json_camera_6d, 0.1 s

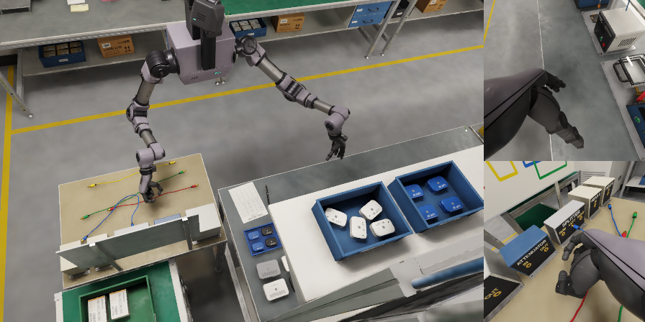R -423 185 1549, 55 66 51, -67 71 -20, 11, tips 15 28 109, 22 64 110, 5 44 74, -11 40 66, -27 38 60. L 487 -19 1629, -23 88 42, -76 11 -65, 96, tips 15 12 123, 26 -106 124, 5 -106 125, -16 -106 122, -40 -102 103. Base. Camera 1561, 9 -51 -85
{"right": {"position": [-0.423, 0.185, 1.549], "rotation": [0.496, 0.235, -0.836, -0.672, 0.713, -0.199], "gripper": 0.011, "thumb": [0.015, 0.028, 0.109], "index": [0.022, 0.064, 0.110], "middle": [0.005, 0.044, 0.074], "ring": [-0.011, 0.040, 0.066], "little": [-0.027, 0.038, 0.060]}, "left": {"position": [0.487, -0.019, 1.629], "rotation": [0.613, 0.471, -0.635, -0.755, 0.113, -0.646], "gripper": 0.096, "thumb": [0.015, 0.012, 0.123], "index": [0.026, -0.106, 0.124], "middle": [0.005, -0.106, 0.125], "ring": [-0.016, -0.106, 0.122], "little": [-0.040, -0.102, 0.103]}, "base": [0.000, 0.000, 0.000]}

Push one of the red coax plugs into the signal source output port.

{"right": {"position": [-0.397, 0.169, 1.568], "rotation": [0.601, 0.176, -0.780, -0.548, 0.801, -0.241], "gripper": 0.011, "thumb": [0.015, 0.028, 0.108], "index": [0.022, 0.065, 0.110], "middle": [0.005, 0.044, 0.074], "ring": [-0.012, 0.040, 0.066], "little": [-0.027, 0.038, 0.059]}, "left": {"position": [0.488, -0.019, 1.629], "rotation": [0.613, 0.470, -0.635, -0.756, 0.113, -0.645], "gripper": 0.096, "thumb": [0.015, 0.012, 0.123], "index": [0.026, -0.105, 0.124], "middle": [0.005, -0.106, 0.125], "ring": [-0.016, -0.106, 0.122], "little": [-0.040, -0.102, 0.103]}, "base": [0.000, 0.000, 0.000]}
